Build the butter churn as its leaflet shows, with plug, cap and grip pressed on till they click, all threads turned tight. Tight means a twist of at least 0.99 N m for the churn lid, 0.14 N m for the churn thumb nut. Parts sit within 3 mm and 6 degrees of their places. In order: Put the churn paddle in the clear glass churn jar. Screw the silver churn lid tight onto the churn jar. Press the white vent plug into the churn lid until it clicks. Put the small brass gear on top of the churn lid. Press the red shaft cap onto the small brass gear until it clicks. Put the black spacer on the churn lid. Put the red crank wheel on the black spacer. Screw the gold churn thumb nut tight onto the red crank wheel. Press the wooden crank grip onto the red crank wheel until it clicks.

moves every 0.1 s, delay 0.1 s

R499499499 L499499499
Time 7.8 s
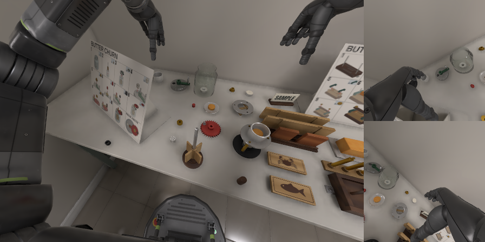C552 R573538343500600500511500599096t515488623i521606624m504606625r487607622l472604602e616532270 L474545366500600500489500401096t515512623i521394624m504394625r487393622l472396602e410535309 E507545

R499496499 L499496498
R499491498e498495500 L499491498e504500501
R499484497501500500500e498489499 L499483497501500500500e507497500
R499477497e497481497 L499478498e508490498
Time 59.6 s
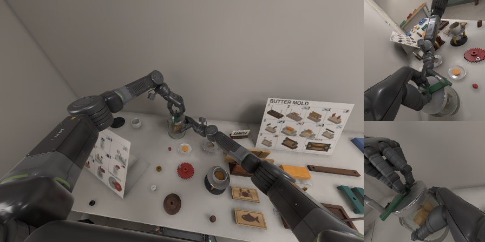C546 R490642379407538501501500600096t515493624i521616618m504615621r488612618l472607599e573608288 L488619380501600501402501518016t517470624i525439625m504438625r490457556l478458551e426566321 E507546

L501498498
Rt498551498i500474507m500480503r500490503 L501498498t496470488
L501498499500500500500
hold
hold
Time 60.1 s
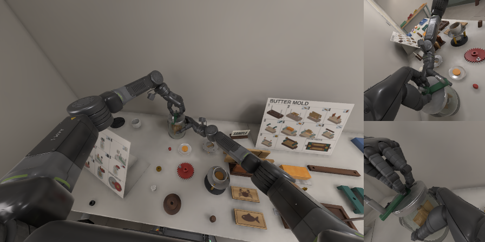C546 R490642379407537501501500600096t515493624i521616618m504615621r488612619l472607599e572608288 L488619380502600501402502517016t516470624i525439625m504438625r490457556l478458551e425566321 E507546

hold
Lt497471488i496515494
Lt498485496i498507498m501507498
Lt500501500i501500500m500500501
Li501499500m500499500
L501499499t499501500i500498500m500498500
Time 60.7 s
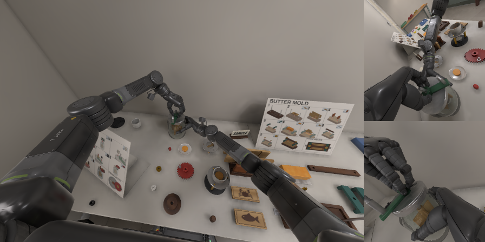C546 R490643379407538501501500600096t515493624i521616618m504614621r488612619l472607599e572608288 L488619380502600501402502517019t517472625i526438625m505438626r490457556l478458551e425566321 E507546

Lt499500499m500497499
Lt499502500i500497500m500496500
Lt498508499i500491500m500491500r500500503l500501501
Lt498511499i499489500m501490500r500501504l501502505
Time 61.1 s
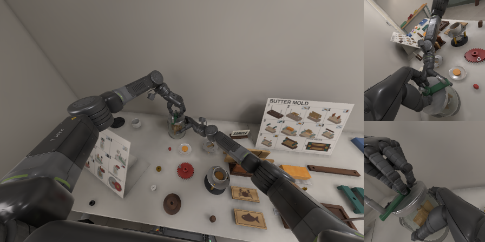C546 R490642379407538500500500600096t515493624i521615618m504614621r488612619l472607599e572608288 L488619380502600501402502518028t516476624i526434625m505433625r490457557l478458551e426566321 E507546

Lt499507500r500504505l500502504
Lt499502500m501496500r500502505l501501506
Lr500500504
Li499499500r500499503l501501504
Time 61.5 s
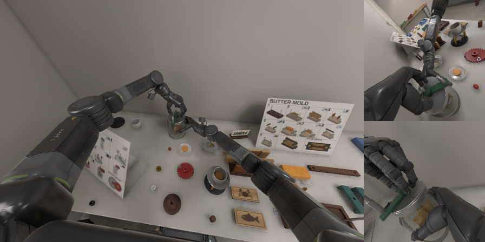C546 R490642379407538500500500600096t515493624i521615618m504614621r488612619l472607599e572608288 L488619380502600501402501518042t515483624i524425625m506425625r490460563l479460557e426566321 E507546

Lr500500502l500500502
Rt499550499m500479504r501489503 Lr500500502
L501493498500500501500r500501501l500500501
L501485498499501501500
L501474499
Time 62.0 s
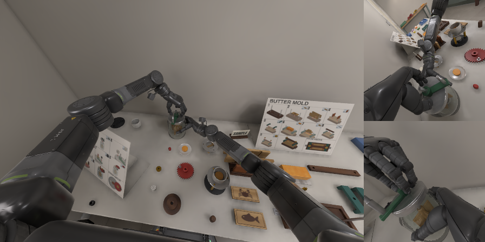C546 R490642379407538500500500600096t515492624i521615618m504614621r488612619l472607599e572608288 L488619380501600501402501518042t515482624i523425625m506425625r490459566l478461559e426566321 E507546

L500468499
L499469500
L499477500
L500487500500486501500
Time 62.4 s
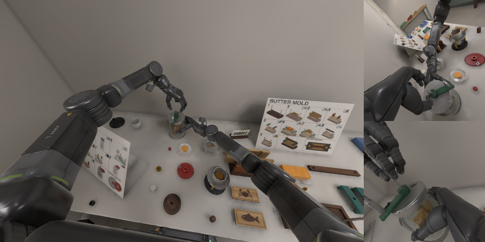C546 R490642379407538500500500600096t515492624i521615618m504614621r488612619l472607599e572608288 L488608380501600500402501518042t515482624i523425625m506425625r490460566l479461560e426561322 E507546

L500494499500466501500e464493491
L499498498500453500500e455487488
L500498497500452499500
L501499498500455499500e476477491
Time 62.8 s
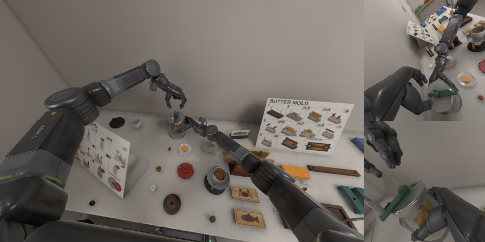C546 R490643379407538500500500600096t515492624i521615618m504614621r488612619l472607599e572608288 L487605381499600500402499482042t515482624i523425625m506425625r490460566l479461560e415557319 E507546

L502498499500457499500
L501499499500459500500
L502499498500459500500e501491500
L501499498500456500500e507508504
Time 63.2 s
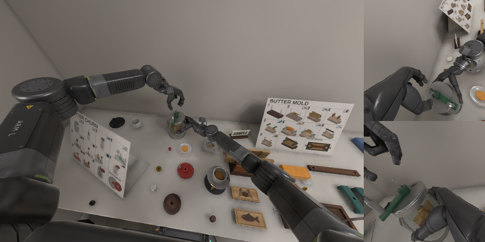C546 R490642379407538500500500600096t515492624i521615618m504614621r488612619l472607599e572608288 L487605381500600500434500425042t515482624i523425625m506425625r490460566l479461560e409547317 E507546

Re502501501 L501499499500453500500e515514507
L501499500500448500500
L501497500500445500500
L501498500500444501500
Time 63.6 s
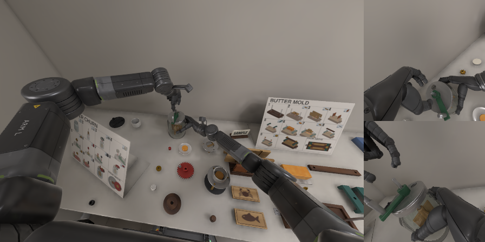C546 R490642379407538500500500600096t515492624i521615618m504614621r488612619l472607599e573607288 L488604381501600499493500400042t515482624i523425625m506425625r490460566l479461560e417550320 E507546

L501498499500446501500e548497512
L501499498500462501500
hold
L499500498500496501500
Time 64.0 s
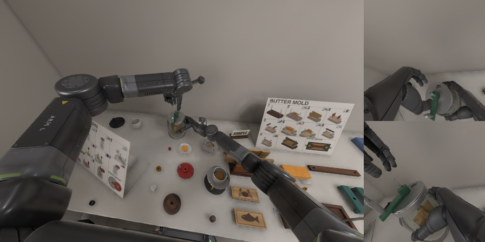C546 R490643379407537500500500600096t515492624i521615618m504614621r488612619l472607599e572608288 L488605381501600500551500414042t515482624i523425625m506425625r490460566l479461560e429550323 E507546

hold
Rt500550499i499476506r500488503
Lt500501500i500498500
Lt500512501i500485499m501492500r500500504
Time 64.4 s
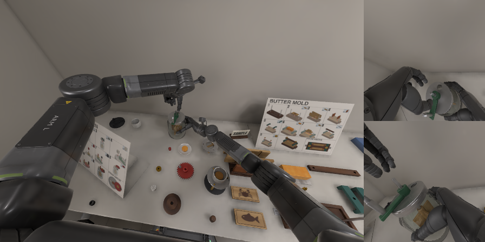C546 R490642379407538500500500600096t515492624i521615618m504614621r488611619l472607599e572608288 L488605381500600500552500415042t515482624i523424625m506425625r490460566l479461560e430550323 E507546

Lt499531498i499466494m500479499r498493526l501501512
Lt499543490i498457487m499461492r496461547l497483538
Lt499539484i498463484m498457485r496427539l493442541
Lt500526484i498478487r499422514l488419513
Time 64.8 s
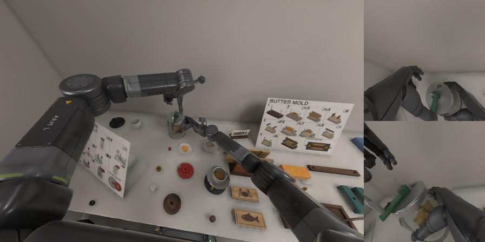C546 R490642379407538500500499600096t515492624i521615618m504614622r488611619l472607599e572608288 L488605381500600500552500415096t514524617i522380614m505387618r488425613l476444599e430550323 E507546

Lt501512490i499490493m499483490r499446492l493432486
Lm499492495l498467479
Lt501501498r500490494l501490490
L500504499t500494506i500504504m500505505r500504505l503507507
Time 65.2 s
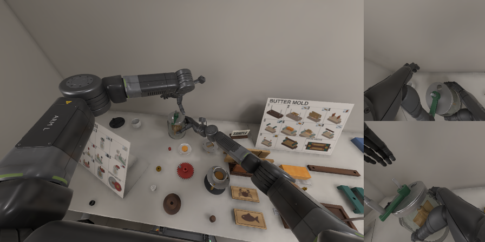C546 R490642379407538500500499600096t515492624i521615618m504614622r488611619l472607599e572608288 L488605381500600500552500415096t515536607i521371607m504370608r487371605l470377586e430550323 E507546

L500514498t500488509i500510509m500512510r500510509l502510510
L500525497i500512510m500512510r500512509l502505505
L500529497t500491506m500506504r500506504l500503502
L500530497m500503502r500504503l500501501
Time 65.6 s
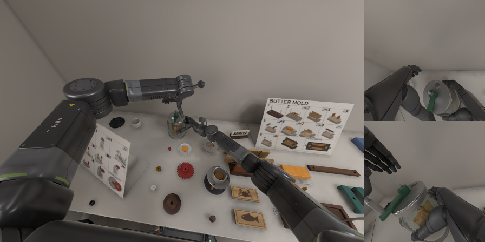C546 R490642379407538500500499600096t515492624i521615618m504614622r488611619l472607599e572608288 L488613380500600500552500415096t515525616i521382617m504381618r487382614l472386595e430554323 E507546

L500529498t500496502i500506502m500503501
L500525498t500508495i500502501m500502501r500501501
L500519499t500503498m500502501r500501500e503508500
L501514499t500499500m500501501
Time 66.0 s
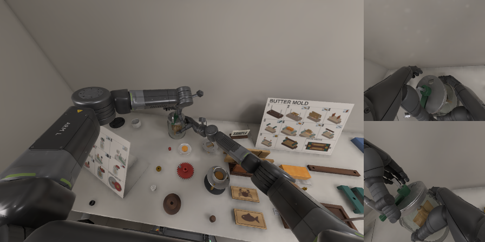C546 R490642379407538500500499600096t515492624i521615618m504614622r488611619l472607599e572608288 L488623380500600500552500415096t515525616i521386619m504384619r487383616l472387596e431559323 E507546

Lt501482507i500507502m500504501
Lt500500499i500500501m500500501
Lt500502500i500499500m500499500
Lt500494502i500503501m500502501
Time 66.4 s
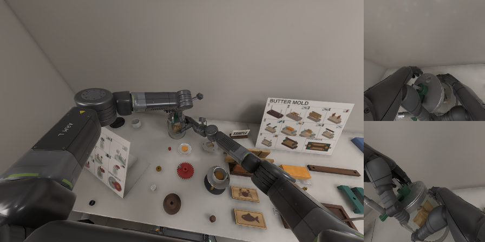C546 R490642379407538501500499600096t515492624i521615618m504614622r488611619l472607599e572608288 L488625380500600500552500415096t515518618i521387620m504385620r487384616l472387596e431560323 E507546

Lt500502500i500499500m500499500
Lt501502499i500498499m500499500
Lt500506497
Lt500502499
